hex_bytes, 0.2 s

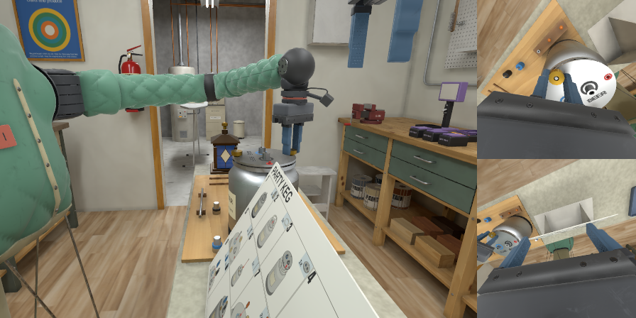R 176 -34 374, 0 100 0, -2 0 -100, 110. L 142 171 699, 0 100 0, -77 0 -64, 28. Base. Camera 1189, 0 27 96, 100 -1 0

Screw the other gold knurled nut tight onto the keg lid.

8008008008008008000008008008008008017F49B7800800800
